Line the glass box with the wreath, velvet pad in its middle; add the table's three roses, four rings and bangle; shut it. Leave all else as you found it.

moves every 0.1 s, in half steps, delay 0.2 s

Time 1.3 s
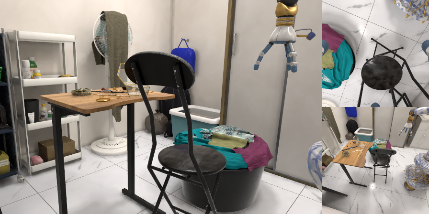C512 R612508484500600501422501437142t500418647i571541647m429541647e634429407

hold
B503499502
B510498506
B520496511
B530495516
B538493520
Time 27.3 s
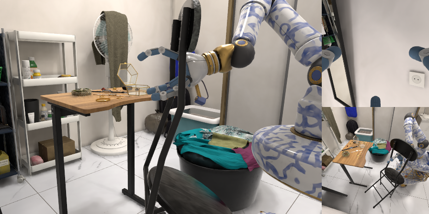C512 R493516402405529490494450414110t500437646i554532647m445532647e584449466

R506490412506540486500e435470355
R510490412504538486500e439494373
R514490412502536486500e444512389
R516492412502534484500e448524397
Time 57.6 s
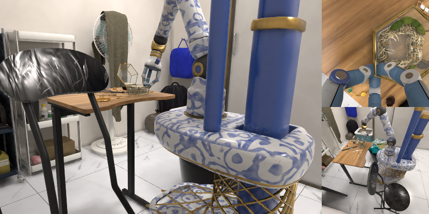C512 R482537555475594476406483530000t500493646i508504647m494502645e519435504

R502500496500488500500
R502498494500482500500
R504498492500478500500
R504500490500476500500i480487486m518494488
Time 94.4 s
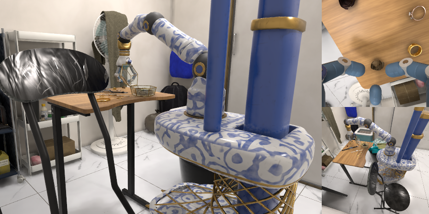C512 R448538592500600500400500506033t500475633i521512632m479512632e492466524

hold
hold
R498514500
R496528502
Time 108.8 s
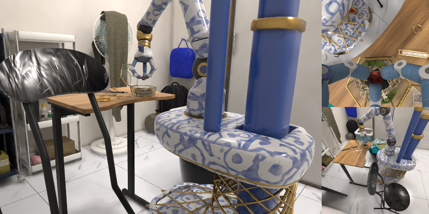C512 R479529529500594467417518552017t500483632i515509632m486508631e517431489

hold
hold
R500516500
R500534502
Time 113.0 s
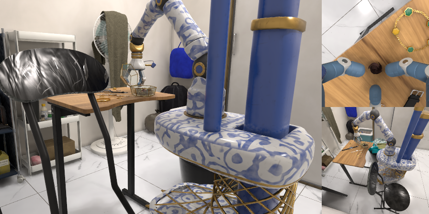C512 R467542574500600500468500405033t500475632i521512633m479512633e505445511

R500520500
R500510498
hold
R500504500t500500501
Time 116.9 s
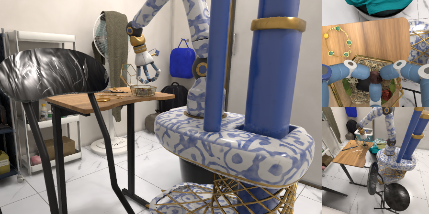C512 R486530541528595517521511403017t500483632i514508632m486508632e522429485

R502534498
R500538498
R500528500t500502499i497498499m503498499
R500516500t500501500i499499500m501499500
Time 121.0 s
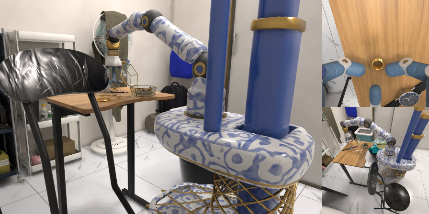C512 R435538579500600500519500402032t500476633i521512633m479512632e490464520

R502532494
R502532496
R502528496
R502520498
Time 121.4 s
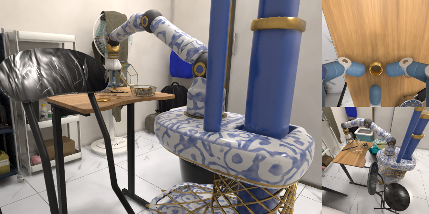C512 R435544578500600500519500402032t500476633i521512633m479512632e490464520

R500510500
hold
Rt500503500i498499500m502499500
Rt500505500i496497500m504498500
hold
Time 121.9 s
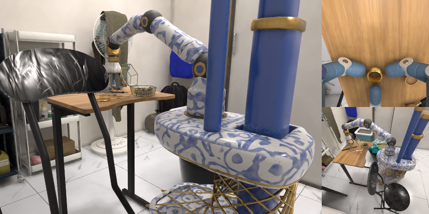C512 R435546578500600500519500402031t500476632i521512632m480512632e490465520

Rt500504501i496498501m504498501
Ri496498501m504498501
Rt500503501i496498501m504498501
Rt500503500i496498500m504497500
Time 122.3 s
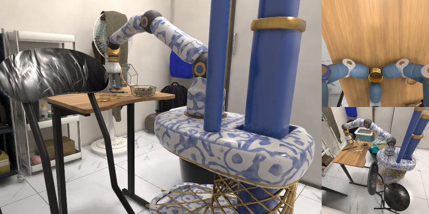C512 R435546578500600500519500402020t500482632i516509632m484509632e490465520

Rt500499499i499499499m501499499
Rt500501498i497498497m503498497
Rt500503498i494497496m506497496
Rt500505498i493496496m507496496
Rm506497497
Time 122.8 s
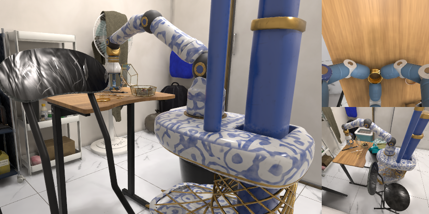C512 R435546578500600500519500402017t500483632i515508632m486508632e490465520

hold
hold
R500482500
R500460500
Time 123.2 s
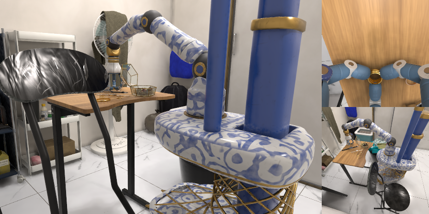C512 R435546578500600500519500402016t500483632i514508631m486508632e490465520

R500434500500506504500
R502418500500512506500
R502400500500516506500
R502388500498518508500
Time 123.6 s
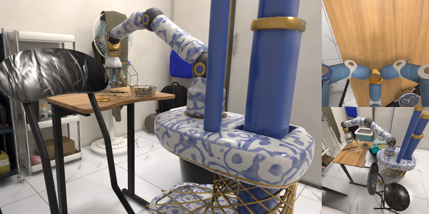C512 R435535578498600500515501401016t500483632i514508632m486508632e492461519

R506388494498522508500e516474486
R516392484498526510500e521460476
R535418459496528510500
R559448439496528512500
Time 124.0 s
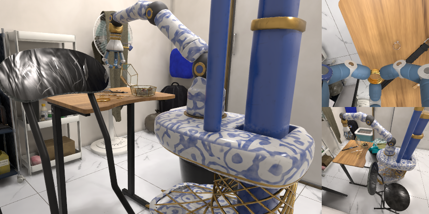C512 R437511576491600501500501400016t500483632i514508632m486508632e496454515

R572474420496528512500
R576494414494528512500
R578504412494530512500
R580506412492530510500
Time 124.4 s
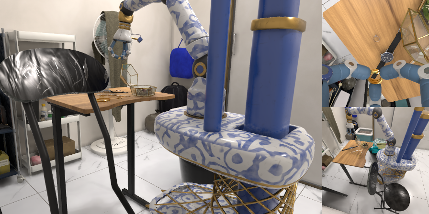C512 R450505562482598501479497402016t500484632i514508632m486508632e513436499

R578510414492528510500
R574522420492526508500
R559548437492522508500
R539574457492520506500
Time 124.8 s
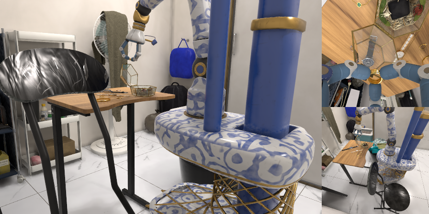C512 R466507544473596501460490409016t500484632i514508632m486508632e533427482

R522584478492516506500
R508580492494512504500
R502570500496510504500
R500556500498508502500
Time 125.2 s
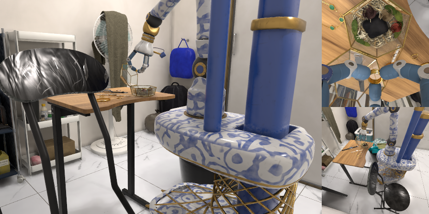C512 R471523538469595500450483415016t500484632i514508632m486508632e535427481

R502530500
R500510500
hold
hold
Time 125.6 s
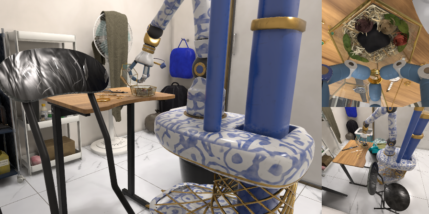C512 R471531538468595500447482417016t500484632i514508632m486508632e532427483

R498516500
R496534502
R498538502
R500530500t500503498i495498497m505498497
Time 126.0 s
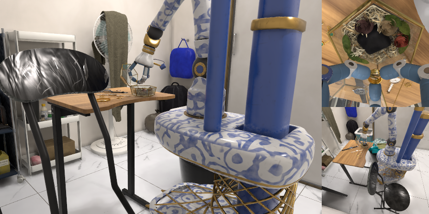C512 R471534539468595500447482417016t500484632i514508632m486508632e530428485

R500516500t500501499i498499499m502499499
R500506500t500499500i501500500m499500500
Rt500499500i501500500m499501500
Rt500498500i501501500m498501500
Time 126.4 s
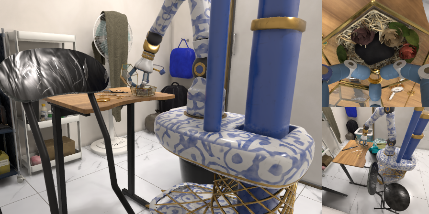C512 R471538539468595500447482417018t500482632i515508632m485508632e528428487

Rt500498500i502501500m498501500
Rt500498500
Ri502501500m498501500
Ri501501500
Rm499501500
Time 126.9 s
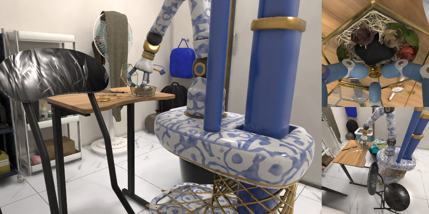C512 R471538539468595500447482417024t500480632i517509632m483509632e529428487

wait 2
R500478498t500496500i503502500m497502500
R498458494498502498500
R491444476496508492500
R483448456496516486500
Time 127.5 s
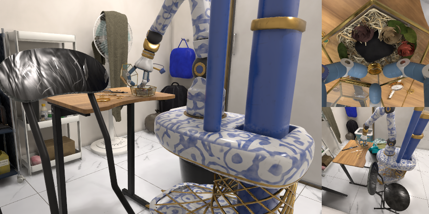C512 R471534538468595500447482417030t500477632i520511632m480511632e531428485

R477470432496522480500
R470498417493528474500
R466516413493530474500
R466522423495528476500
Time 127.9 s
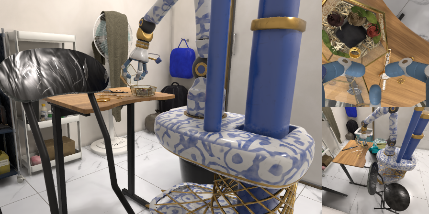C512 R467528525481598501433488427032t500476632i521512632m479512632e533427479

R463528439496526480500
R461532455496520484500
R461532473498514488500
R466530485500510492500
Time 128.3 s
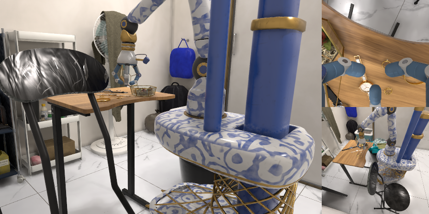C512 R459533512496600500420497440032t500476632i521512632m479512632e524428481

R478518494500506496500
hold
hold
hold
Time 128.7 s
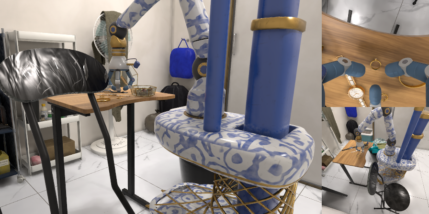C512 R455537510500600500417501444032t500476632i521512632m479512632e517430482

R498514502
R496530502
R496536502
R498532502
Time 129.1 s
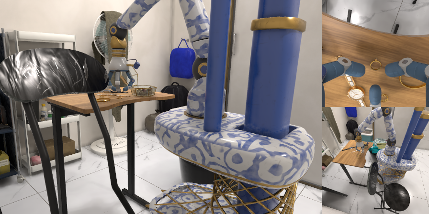C512 R454540510500600500417500444032t500476632i521512632m479512632e516431483

R498526500
R500520500
R500512500
hold
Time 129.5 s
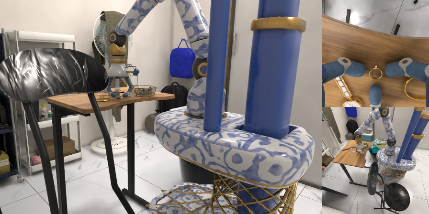C512 R454546510500600500417500444032t500476632i521512632m479512632e512432485

Rt500500501
Rt500503501i498499501m501499501
Rt500505501i497498501m503498501
Ri496498501
Rt500504500i496498500m504498500
Rt500503500i496498500m504498500
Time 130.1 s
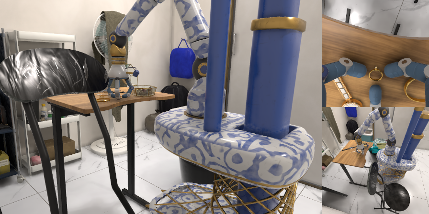C512 R454546510500600500417500444026t500479632i519511632m481511632e512432485

Rt500503500i496498500
Rt500503501m503498501
Rt500503501i497498501m503498501
Rt500498501i501500501m503498501
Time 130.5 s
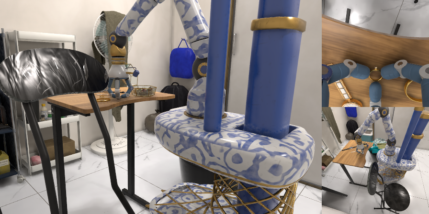C512 R454546510500600500417500444017t500483632i514508632m485509632e512432485

Rt500500499i499499499m501499499
Rt500502498i496498497m503498497
hold
hold
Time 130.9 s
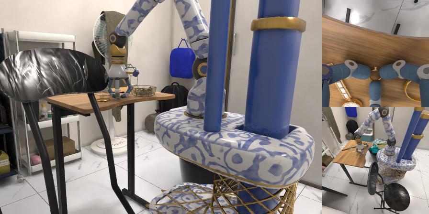C512 R454546510500600500417500444015t500484632i514507632m486507632e512432485

hold
R500484500
R502464500
R502442502504502502500
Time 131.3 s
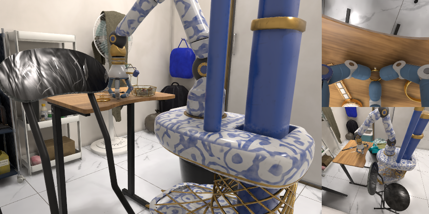C512 R454546510500600500417500444015t500484632i513508631m486507631e513432485

R506430508508504504500t500503499i496497498m505498498
R519426528512506508500t500504498i495496497
R535434549514506510500t500505497i494496496m506497497
R547456569518508512500
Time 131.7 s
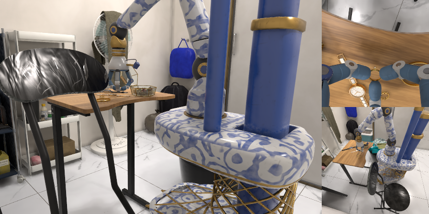C512 R455534511498600504416500446015t500484632i513508632m487507632e522429481

R554478581520510512500
R556492581518508510500
R554498577516508510500
R547504569514506510500
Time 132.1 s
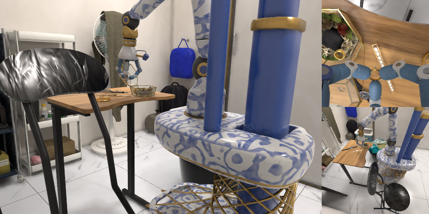C512 R464526527490598517413499451015t500484632i513508632m487507632e533426478

R539512559512506508500
R529524541508504504500
R519532526506502502500
R508522512504502502500
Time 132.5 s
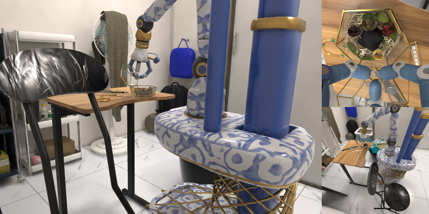C512 R473527541484595526411498455015t500484632i513508632m487507632e536426478

R502508504
hold
R500500500
R500502500
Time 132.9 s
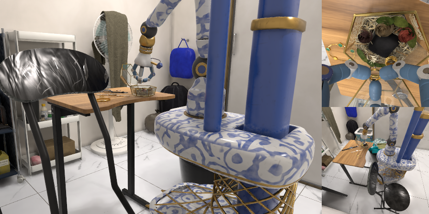C512 R475531543484595528410498456015t500484632i513508632m487507632e535426479

R500518502
R498534502
R498538502
R498530500t500503498i496496497m504498497
R500518500t500501499i499499499m501499499
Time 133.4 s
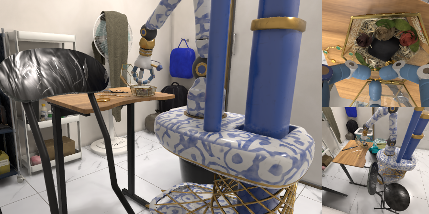C512 R475536543484595528410498456015t500484632i513508632m487507632e531427481

Rt500499500i501500501m499500500
Ri501501500m499501500
Rt500498500i502502500m498501500
Rt500496500i504503500m496502500
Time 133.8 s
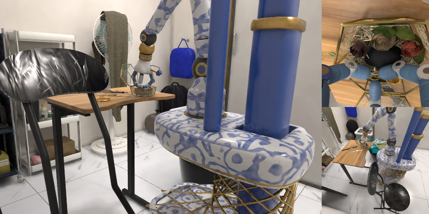C512 R475539543484595528410498456015t500483632i513507632m486507632e530427482

hold
Ri503501501m498502501
Ri502501501
hold
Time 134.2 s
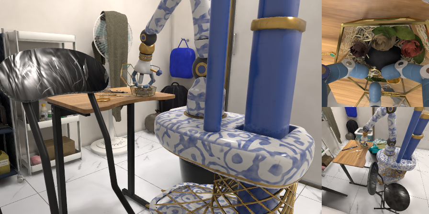C512 R475539543484595528410498456023t500480632i516510632m483509632e530427482

Ri502501501
hold
hold
hold
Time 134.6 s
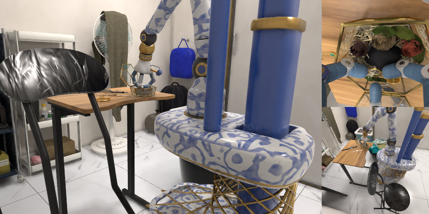C512 R475539543484595528410498456024t500479632i517510632m483510633e530427482

R500478498t500497501i505503502m496502500
R496456494i506503502
R489444476496500498500t500497500i503502500m497501500
R481448456492500494500i500500499
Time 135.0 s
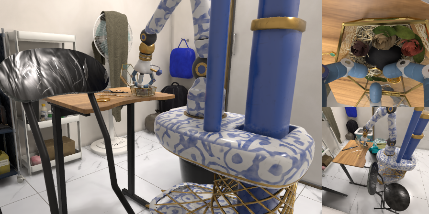C512 R475536543484595528410498456029t500478633i520512633m481511633e533427480

R471468433490500492500
R462494415488500492500
R458512409484500492500
R454516411482500490500
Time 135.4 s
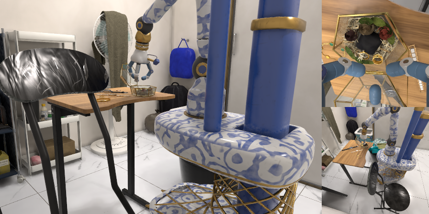C512 R470527532487596523410499456033t500476632i521512633m479512633e535426477

R438520425482500490500
R423524448484500492500
R413524476484500492500e409522526
R414522500486500494500
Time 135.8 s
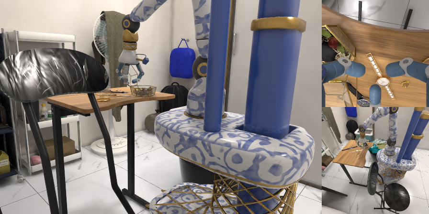C512 R459531515494599512410500456032t500476632i521512633m479512633e525428479

R418520512488498496500
R428516516490500496500
R440512515494500498500
R452510513496500500500
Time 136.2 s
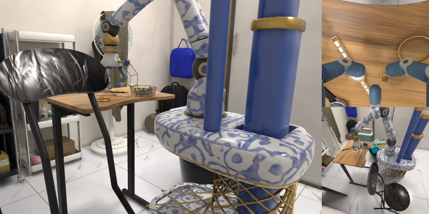C512 R442536514499600503410500456032t500476632i521512633m479512633e507435485

R472506509
hold
hold
hold
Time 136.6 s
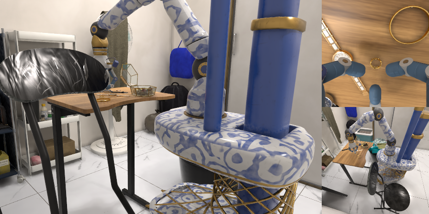C512 R434537516500600500410500456032t500476632i521512633m479512633e501438488

R502514498
R502528498
R502534498
R502532500
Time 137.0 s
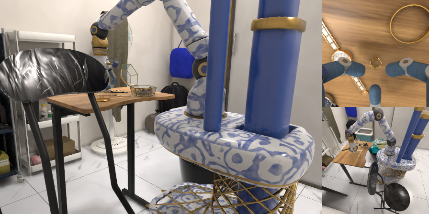C512 R434539515500600500410500456032t500476632i521512633m479512633e500439488

R502528500
R500520500
R500510498
hold
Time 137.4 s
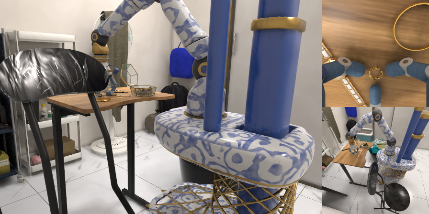C512 R434546515500600500410500456032t500476632i521512633m479512633e498440489

R502504500
Rt500503500i498499500m502499500
Rt500505500i496498500m504498500
hold
Rt500503501i496498501m504498501
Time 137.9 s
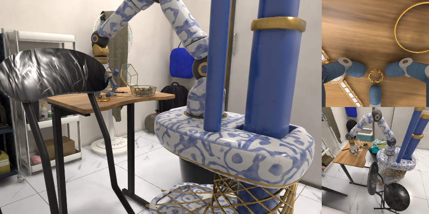C512 R434546515500600500410500456028t500478632i519511632m481511632e498440489

Rt500503501i497498501m504498501
Ri496498501m504498501
Rt500503500i496497500m504498500
Rt500504500i500499500m500501500
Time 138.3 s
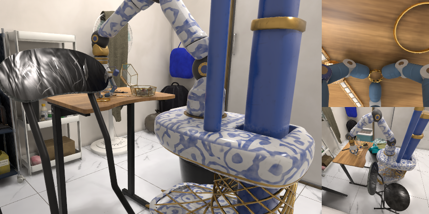C512 R434546515500600500410500456019t500482633i515509633m485508632e498440489

Rt500500499i498499499m502499499
Rt500502498i496497497m505497497
Rt500503497i493496495m508495495
Ri493496496m507496496
Rm506497497
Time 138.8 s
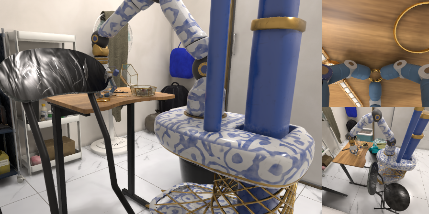C512 R434546515500600500410500456016t500484632i514508632m487507632e498440489

hold
R500502500
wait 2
R504484498
R514464496
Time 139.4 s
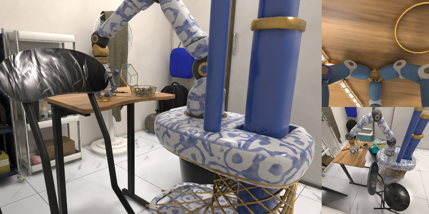C512 R434546515500600500410500456016t500483631i514508632m487507631e498440489

R536450493500504502500
R560448489498508502500
R586454486496512504500
R600464488496514504500
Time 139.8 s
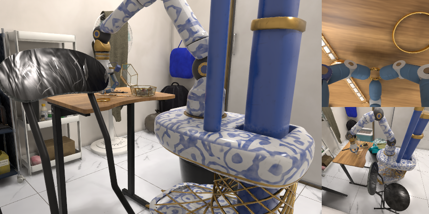C512 R439539514499600500409499458015t500483632i513508632m487507632e507435486

R604468508494516506500
R599470534494518504500
R583472560494518504500
R564476577494516504500
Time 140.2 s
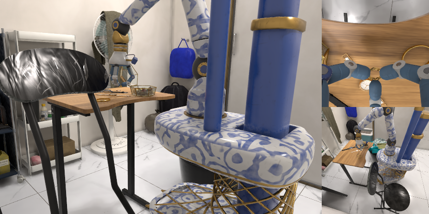C512 R459531514494600497406493467015t500483632i513508632m487507632e526428481

R550484579496512504500
R542496571496510502500i495497497m505496496
R529514553498508500500
R519526536500506500500
